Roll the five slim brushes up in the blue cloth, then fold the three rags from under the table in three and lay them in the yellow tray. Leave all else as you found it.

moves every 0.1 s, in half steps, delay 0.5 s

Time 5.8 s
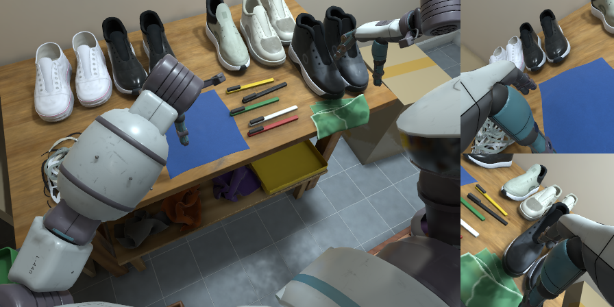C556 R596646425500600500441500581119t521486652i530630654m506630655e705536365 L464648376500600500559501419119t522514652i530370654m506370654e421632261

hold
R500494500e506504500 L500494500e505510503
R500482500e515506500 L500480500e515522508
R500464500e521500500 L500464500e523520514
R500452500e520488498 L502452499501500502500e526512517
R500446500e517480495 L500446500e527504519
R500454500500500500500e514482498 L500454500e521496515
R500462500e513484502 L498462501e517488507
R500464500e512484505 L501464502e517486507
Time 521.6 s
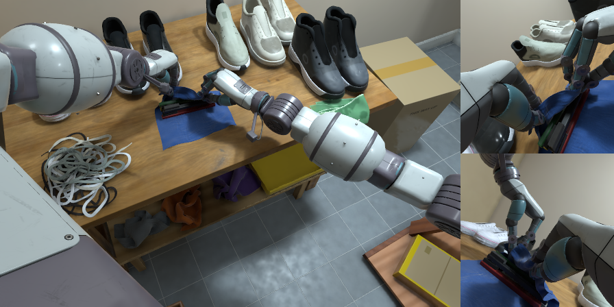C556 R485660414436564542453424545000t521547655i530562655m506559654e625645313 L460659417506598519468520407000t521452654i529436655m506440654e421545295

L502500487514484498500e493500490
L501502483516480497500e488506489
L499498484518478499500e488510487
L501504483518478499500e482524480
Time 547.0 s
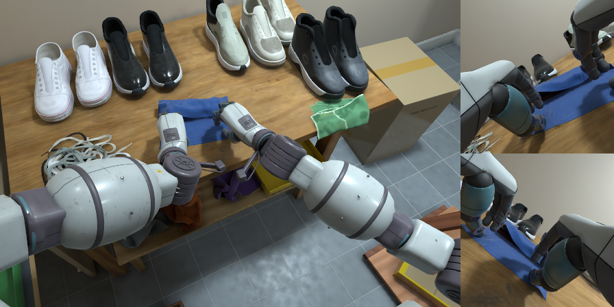C556 R499671390468580551458440568014t521541653i530575655m506576655e624655281 L464671381484584552525554420013t521459653i530425655m506425654e411578264

hold
hold
Lt500512502
Rt500491501
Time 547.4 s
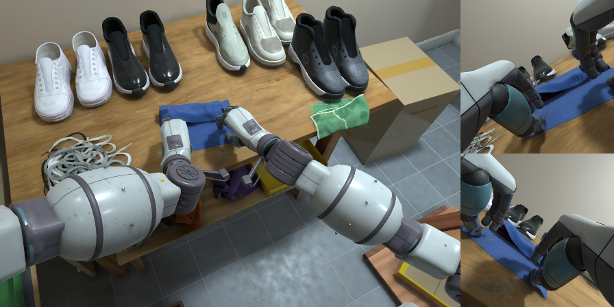C556 R501671387467580551457440567014t521541653i530575655m506576655e626655279 L466671378484584552524555420013t521459653i530425655m506425654e410579262

hold
R498504501t500500501i500497500m500497500 L499506498t500502501i500503500m500502500
R498498501t500503500i500495500m500495500 L500498500t500497500i500505500m500505500
R497492503t500502500i500498500m500498500 L499492504t500497500
R495488512t500505498i500497499m500498499 L495488518t500498500i500502500m500501500
R493490519t501509497i500495498m500497498 L491492526t501494498i500504498m500501499
R494498523t500499500i500500501m500499500 L490500530t500501500i500501500m500501500e506494519
R494504521t500497501i500502501m500501501 L490504528t500501500m500500501e506496519
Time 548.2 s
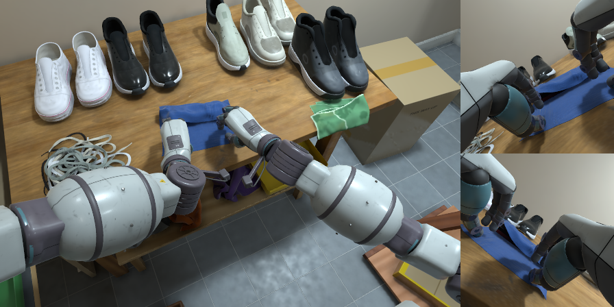C556 R501671387468580551457440567013t521541653i530575655m506575655e626655279 L466671378484584552524555420013t521459653i530425655m506425654e410579262

R496506516t500502500i500499500m500499500 L492504523t500497500i500502500m500501500e504500513
R497502511t500498501i500499500m499500500 L494502514t501490497i500507497m500503498e504500507
Rt500499500i500499500 Lt500501501i500499500m500501500
Rt500503499i500497499m500498500 Lt500503501
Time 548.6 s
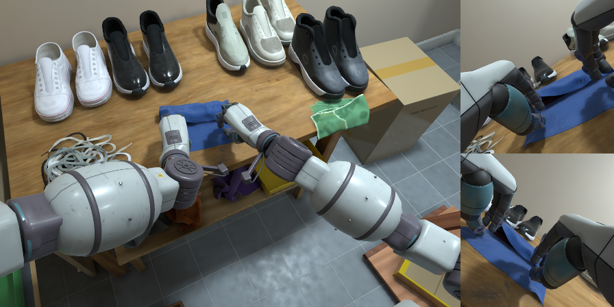C556 R500669390468580551457440567000t522549652i530569653m506570653e625654283 L465669381484584552524554420003t522454652i530431654m506429654e410577264

Rt500500501i500501500m500500501
Ri500501500
R500502500m500501500
R500504500t500499500 L500504500
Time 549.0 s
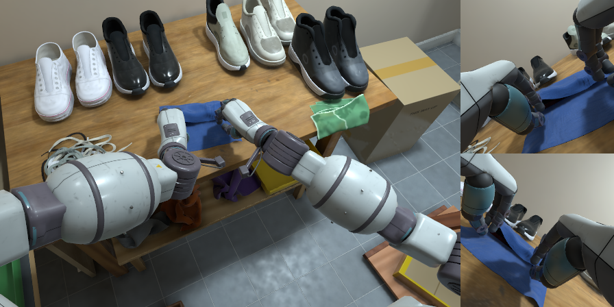C556 R499670393468580551457440567002t522547652i530569654m506570654e625654285 L464670386484584552524554419000t522451652i530434653m506430654e411577266

R500506500 L500508500
R500508500 L500510500
R500510500 L500510500
R500510500 L500510500
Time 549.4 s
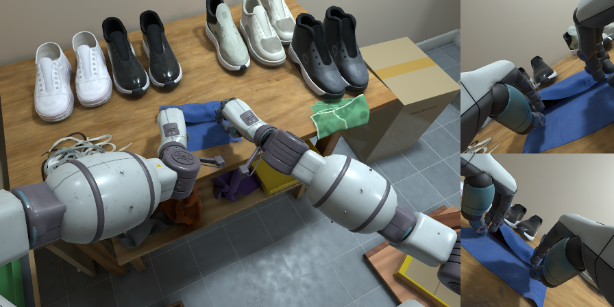C556 R499669393468580551457440567004t521546654i530570654m506570655e624654285 L464670386484584552524554420003t522454653i530430654m506430655e411577266

R499510498 L499510498
R499508498 L501508498
R500506500 L500508500
Lt499503501
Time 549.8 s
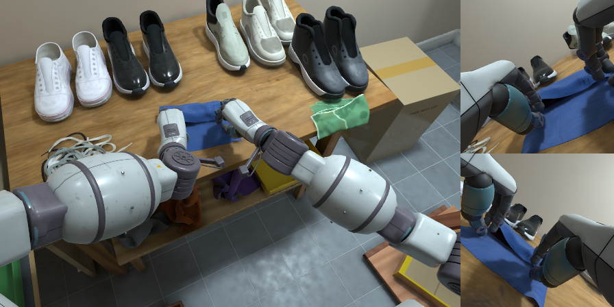C556 R499670393468580551457440567004t521546653i530570654m506571654e624654284 L464671386484584552524554420003t522454653i530430654m506430655e411578266

hold
Rt501497501 Lt499504502
Lt500505502
R500504500t501496501 L499506498
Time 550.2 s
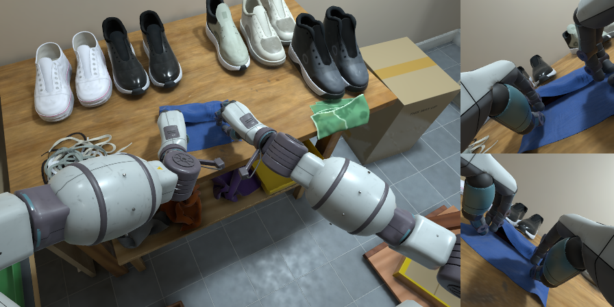C556 R499672393468580551457440567002t521547653i530570654m506571654e624654283 L464672386484584552524554420001t522452652i530430654m506430655e412579266

R503504497500498500500 L502506493t500506501
R504504493 L507506488502500499500
R509504487t500494501 L509506481t499508502e496502495
R509502481t500494502 L512504476501502502500t499509502
